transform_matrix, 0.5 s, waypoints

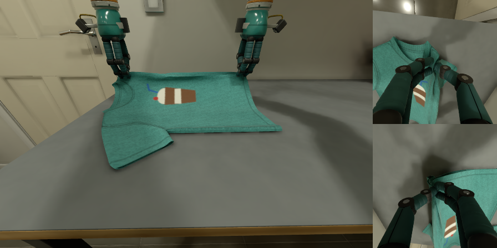R 628 -181 96, 11 1 -99, -99 -4 -11, 0, tips 0 -3 145, 12 8 146, -12 8 146. L 612 195 94, 10 0 -99, 99 4 10, 0, tips 0 7 146, 12 -10 147, -12 -10 147. Base. Head 0 32. Camera 189 0 160, 85 0 -52, 0 -100 0
right matrix: 0.038 -0.994 0.105 0.628 -0.999 -0.038 0.005 -0.181 -0.001 -0.105 -0.994 0.096; gripper: 0.000; thumb: 0.000 -0.003 0.145; index: 0.012 0.008 0.146; middle: -0.012 0.008 0.146
left matrix: -0.035 0.994 0.103 0.612 0.999 0.036 -0.004 0.195 -0.008 0.103 -0.995 0.094; gripper: 0.000; thumb: 0.000 0.007 0.146; index: 0.012 -0.010 0.147; middle: -0.012 -0.010 0.147
base: 0.000 0.000 0.000
head: 0.001 0.550

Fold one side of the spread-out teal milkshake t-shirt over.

right matrix: 0.031 -0.975 0.219 0.638 -1.000 -0.031 0.005 -0.180 0.002 -0.219 -0.976 0.139; thumb: 0.000 0.022 0.129; index: 0.012 -0.011 0.136; middle: -0.012 -0.012 0.136
left matrix: -0.033 0.975 0.218 0.621 0.999 0.034 0.001 0.195 -0.007 0.218 -0.976 0.137; thumb: 0.000 -0.021 0.129; index: 0.012 0.014 0.135; middle: -0.012 0.012 0.136
head: -0.002 0.548
